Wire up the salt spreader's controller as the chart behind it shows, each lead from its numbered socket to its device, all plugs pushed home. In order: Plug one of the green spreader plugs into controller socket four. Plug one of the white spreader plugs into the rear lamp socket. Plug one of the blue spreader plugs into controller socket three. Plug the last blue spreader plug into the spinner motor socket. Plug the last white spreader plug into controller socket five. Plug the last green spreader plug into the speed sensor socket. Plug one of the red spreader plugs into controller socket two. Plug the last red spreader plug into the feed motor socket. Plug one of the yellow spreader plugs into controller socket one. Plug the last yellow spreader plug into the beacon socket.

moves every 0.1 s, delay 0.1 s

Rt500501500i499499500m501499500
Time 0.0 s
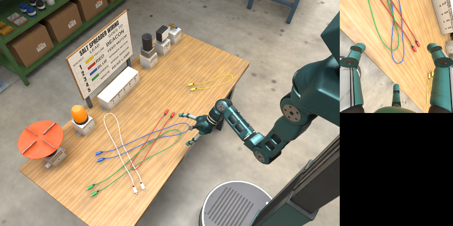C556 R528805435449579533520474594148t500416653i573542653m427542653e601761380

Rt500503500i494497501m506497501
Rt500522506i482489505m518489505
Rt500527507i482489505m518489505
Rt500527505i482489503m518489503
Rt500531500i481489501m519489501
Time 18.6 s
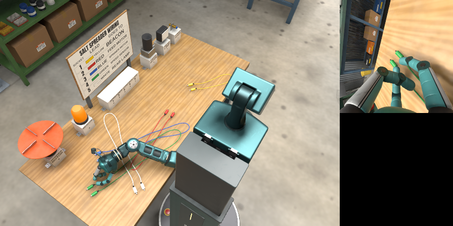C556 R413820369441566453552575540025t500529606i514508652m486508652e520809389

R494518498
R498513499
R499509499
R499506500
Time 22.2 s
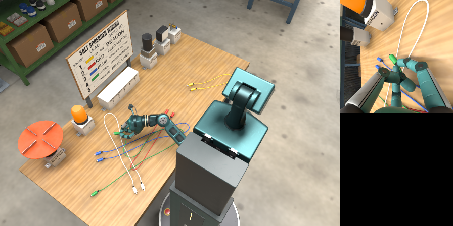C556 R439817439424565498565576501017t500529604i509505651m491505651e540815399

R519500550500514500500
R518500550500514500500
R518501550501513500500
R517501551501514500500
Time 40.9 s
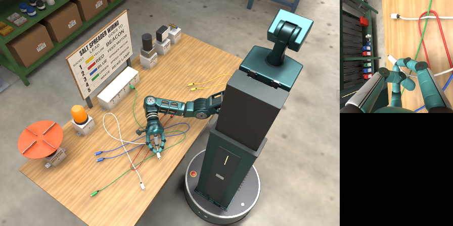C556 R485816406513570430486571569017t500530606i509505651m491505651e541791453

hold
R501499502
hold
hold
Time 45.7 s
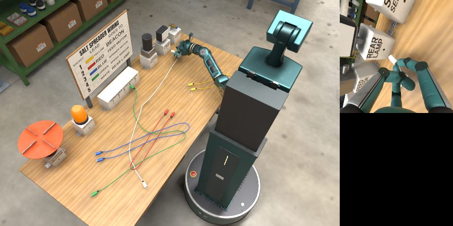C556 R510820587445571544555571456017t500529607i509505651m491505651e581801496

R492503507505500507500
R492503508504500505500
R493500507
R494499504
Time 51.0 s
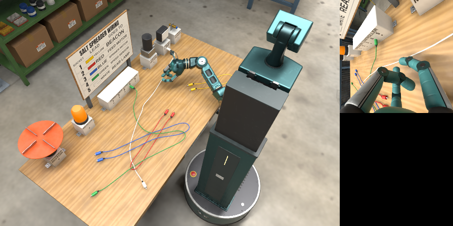C556 R488813522426566490566575509025t500529606i514508652m486508652e580810480

R487505464500483499500
R489504470500485500500
R492504478500488500500
R495504486500491500500
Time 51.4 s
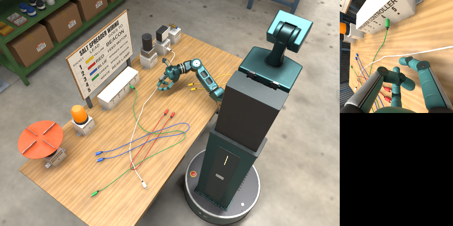C556 R483815509430567475563574524025t500529607i514508652m486508652e576808480

R498502494
hold
hold
hold
B498500500
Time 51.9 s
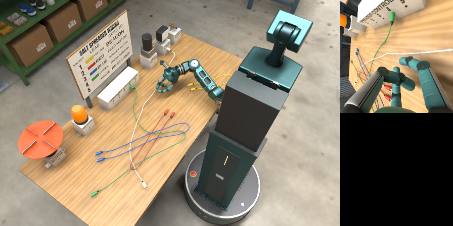C556 R483815507431567472562574526025t500530606i514508652m486508652e576808480

B492500500
B482500500
B472500500
B464500500
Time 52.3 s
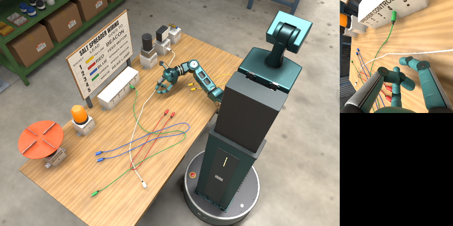C556 R480815503431567472562574526025t500529607i514508652m486508652e572808475

B456500500
B448500499
B442500499
B438500499
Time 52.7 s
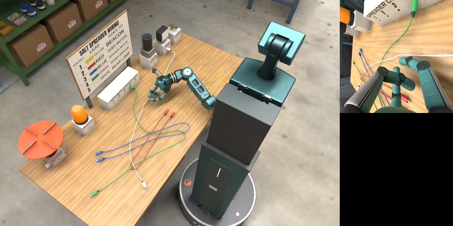C556 R469815486431567472562574526025t500530606i514508652m486508652e560808457

B435500500
B431500500
B430500500
B430500499
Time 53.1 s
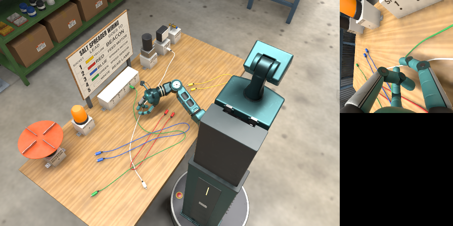C556 R453815462431567472562574526025t500529606i514508652m486508652e544808432

B432500499
B435500500
B440500500
B445500500
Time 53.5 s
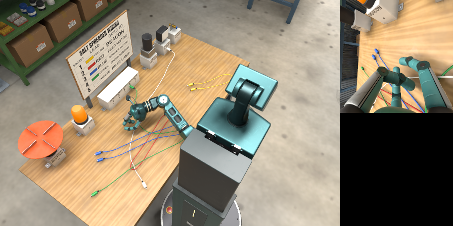C556 R437815438431567472562574526025t500529607i514508652m486508652e528808409

B451500500
B459500500
B468500499
B476500499
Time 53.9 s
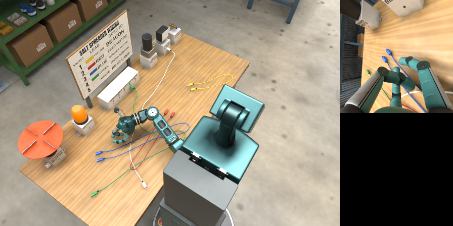C556 R427815423431567473562574526025t500529606i514508652m486508652e520808396

B485500500
hold
hold
hold
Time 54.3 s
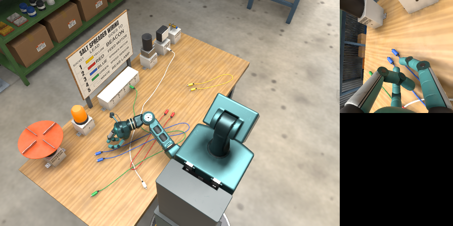C556 R423815417431567473562574526025t500529607i514508652m486508652e516808391

hold
hold
R498501498
R492504495
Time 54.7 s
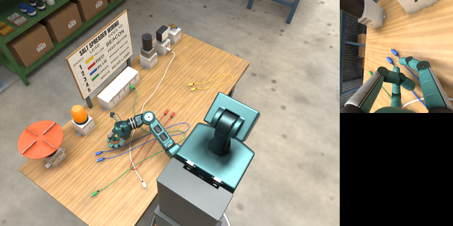C556 R423815418431567472562574526025t500530606i514508652m486508652e516808391

R485509491500499500500
R480516489
R479521488499498500500
R484520491
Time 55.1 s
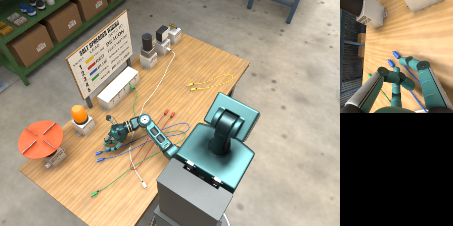C556 R418819414432567472562574526025t500529607i514508652m486508652e514807390

R491517495
R497513498
R499510498
R499505499
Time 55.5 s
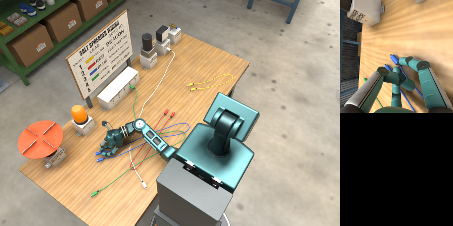C556 R413827412432567470561574527024t500530606i513508652m486508652e512806389

Rm500500502
Ri502501502
Ri503502502m499501503
Ri492496499m508495499
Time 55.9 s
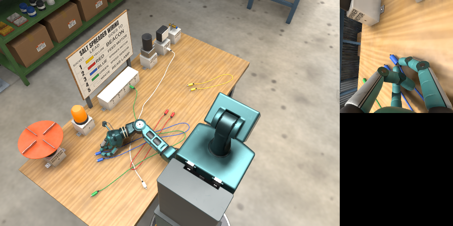C556 R413827412432567470561575527023t500529607i513507652m488507652e511806389

Ri485491491m515491491
hold
Rt500500499i489495493m511495493
Rt500500498i490495494m510495494
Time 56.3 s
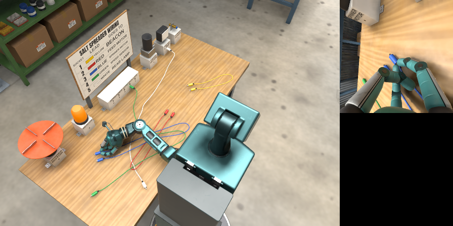C556 R413828412432567470561574527017t500529607i509505651m491505652e511806389

Ri490495494m510495494
Ri490495494m510495494
Rt500500501i491495495m510495494
Ri491496495m510495494
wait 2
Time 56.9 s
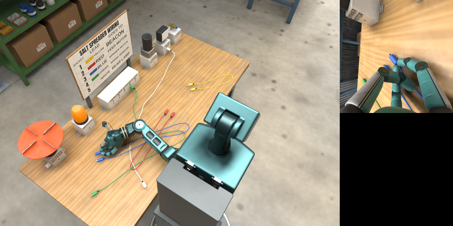C556 R413828412432567470561574527017t500529606i510506651m491505651e511806389

hold
R501496500
R501490500
R504484506500501500500
R508482513500503500500
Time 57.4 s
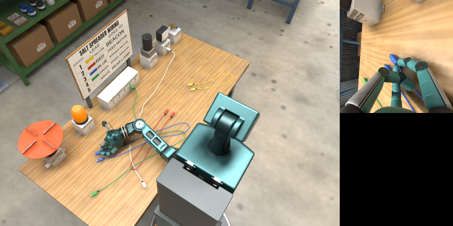C556 R413825412432567470561574527018t500530606i510506651m491505651e512806389

R515484523500508500500
R521487533500513500500
R524491539500515500500
R525493542500515500500
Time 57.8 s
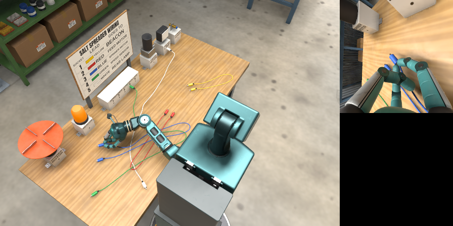C556 R420818424428567480565574518018t500530606i510506651m491505651e517808390

R525495543500515500500
R525497544500515500500
R525498543500515500500
R525499543501515500500
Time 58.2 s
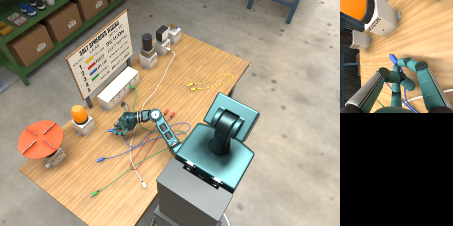C556 R431817443426567496567574502018t500529606i510506651m491505651e522809393

R524499544501516500500
R523500544500516500500
R522501545500516500500
R521502546500516500500
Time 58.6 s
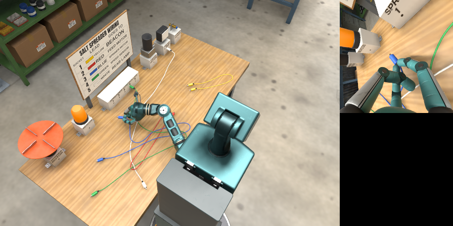C556 R442817462427567514565574487018t500530606i510506651m491505651e526808396

R519501546501516500500
R517502546501517499500
R512504543500516499500
R506505540500515500500
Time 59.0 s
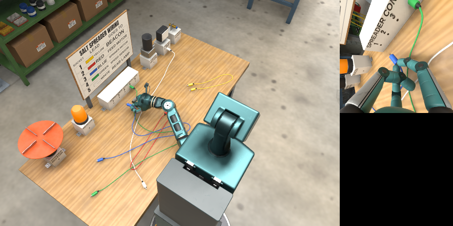C556 R450817483433567531561574472017t500529606i510506651m491505651e526805402

R498505531501512500500
R493505520501508500500
R493503509
hold
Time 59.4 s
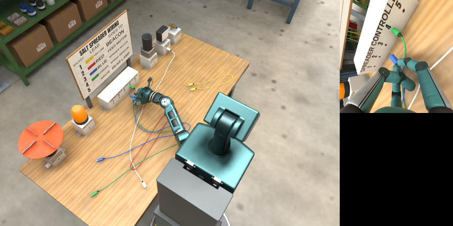C556 R449820495438567541556574463018t500530606i510506651m491505651e523802406

R500500500
hold
R499501501
R495502505501500501500
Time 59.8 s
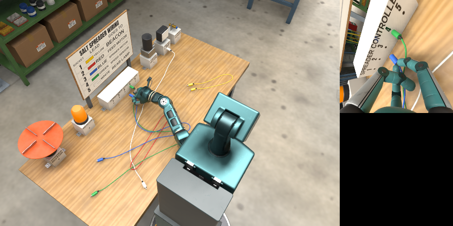C556 R449820495438567541556575464017t500529606i510506651m491505651e523801406

R491502510502500503500
R490501510
R492500507
R494500504
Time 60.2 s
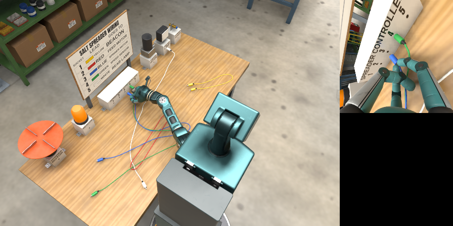C556 R446821499436564542554577465018t500529606i510506651m491505651e521799408

R495499502
R496500502
R496499503
R496499503
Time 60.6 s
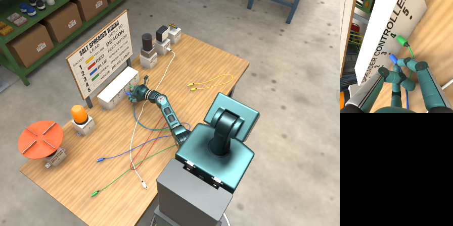C556 R444821500436564542554577465018t500530606i510506651m491505651e519797410

R495499503
R494499504
R493499505
R492499505
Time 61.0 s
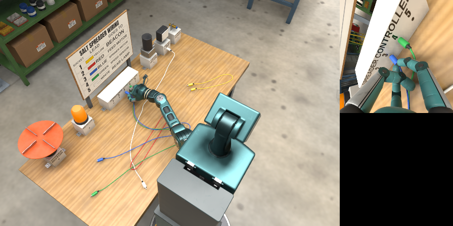C556 R442820501436564542554576465018t500529606i510506651m491505651e518795412

R491499505
R491499505t500499498
R494500503
R498498501
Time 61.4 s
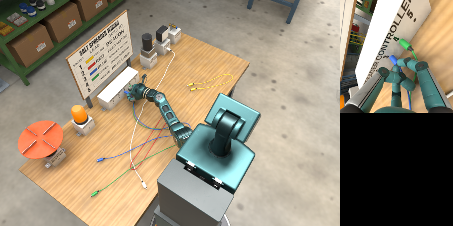C556 R441820502436565542554576464017t500529605i510506650m491505651e517793413

R500499499t500500501
R502500498
R502500498t500501502
R502500498
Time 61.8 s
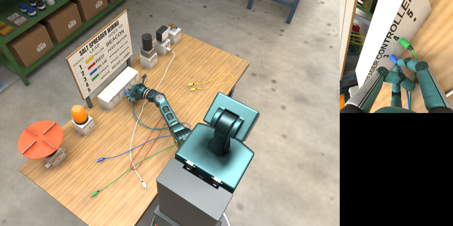C556 R441820501436564542554577465017t500529605i510506651m491505651e518794412

hold
R502500499
hold
R503500500t500499498i504502500m494503500
Ri507504499m492504499
Rt500500499i508504499
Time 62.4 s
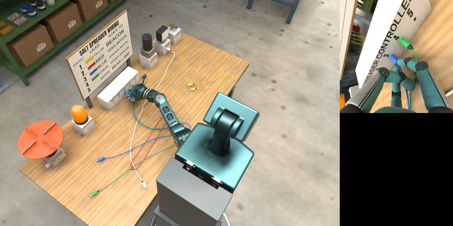C556 R442820501436564542554577465018t500529605i511506651m491505651e518795412

R500500499i504503501m494503501
Rt500500501i500500502m499500502
Rt500500502i498499502m502499502
hold
